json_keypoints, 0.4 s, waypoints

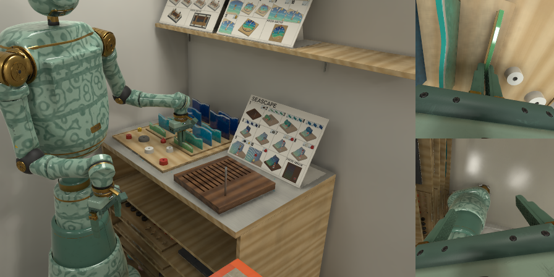R 333 -241 922, 0 0 -100, 0 -100 0, 110. L 298 429 919, 0 0 -100, -50 -87 0, 5. Base. Camera 1010 -1096 1707, -32 85 -41, 93 36 1
{"right": {"points": [333.4, -241.0, 1041.9, 333.2, -176.0, 921.9, 333.2, -306.0, 921.9]}, "left": {"points": [297.1, 429.3, 1038.9, 291.3, 418.2, 918.9, 303.8, 439.9, 918.9]}, "base": [0.0, 0.0, 0.000]}

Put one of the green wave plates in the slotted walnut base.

{"right": {"points": [333.2, -241.0, 1041.9, 333.1, -176.0, 921.9, 333.1, -306.0, 921.9]}, "left": {"points": [301.3, 421.7, 1070.5, 296.8, 412.6, 950.5, 307.0, 430.3, 950.5]}}
